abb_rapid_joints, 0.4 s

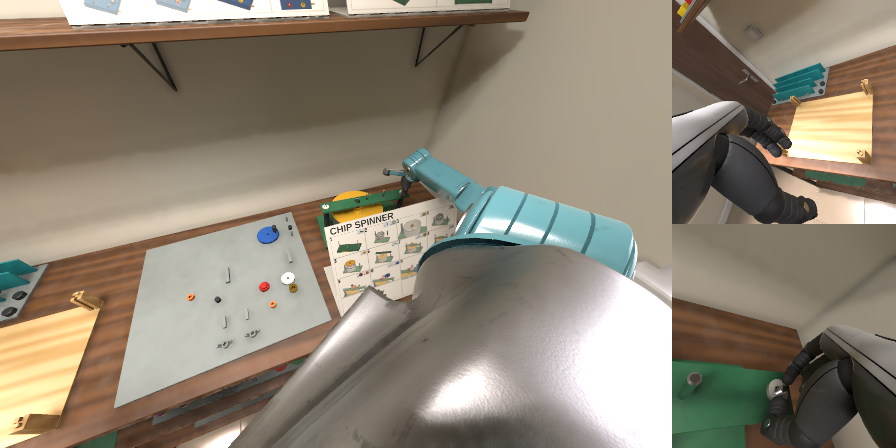R joints -4 58 13 66 29 -57 53, 324 -738 143, 0 1 -100, 34 -94 -1, 9, tips 17 30 107, 18 62 108, 6 45 64. L joints 47 71 -14 122 65 -102 45, 412 401 463, 0 0 -100, -97 -26 0, 60, tips 15 -9 125, 23 -84 126, 7 -85 126. Torso joints 498. Base. Head -49 48. Camera 74 -59 704, 45 -51 -74, -75 -66 0
T_ROB_R: MoveAbsJ [-4.0,57.5,13.1,65.6,29.4,-56.9,52.9], vmax, fine, tool0;
T_ROB_R: g_MoveTo 8.6;
T_ROB_R: Set_thumb [17.4,29.8,107.0];
T_ROB_R: Set_index [17.9,62.0,108.0];
T_ROB_R: Set_middle [6.3,44.7,64.5];
T_ROB_L: MoveAbsJ [47.2,70.9,-13.9,121.6,64.6,-101.8,45.3], vmax, fine, tool0;
T_ROB_L: g_MoveTo 60.1;
T_ROB_L: Set_thumb [15.1,-9.1,124.5];
T_ROB_L: Set_index [23.4,-83.8,125.5];
T_ROB_L: Set_middle [6.5,-84.6,125.6];
Set_torso [497.6];
Set_base [0.0,0.0,0.0];
Set_head [-48.6,47.6];

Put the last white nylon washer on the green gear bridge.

T_ROB_R: MoveAbsJ [-4.1,57.5,13.0,65.6,29.3,-56.8,53.0], vmax, fine, tool0;
T_ROB_R: g_MoveTo 12.7;
T_ROB_R: Set_thumb [17.4,27.3,107.5];
T_ROB_R: Set_index [17.8,64.9,108.1];
T_ROB_R: Set_middle [6.3,44.7,64.4];
T_ROB_L: g_MoveTo 60.2;
T_ROB_L: Set_thumb [15.2,-9.1,124.5];
T_ROB_L: Set_index [23.4,-83.5,125.5];
T_ROB_L: Set_middle [6.6,-84.8,125.6];
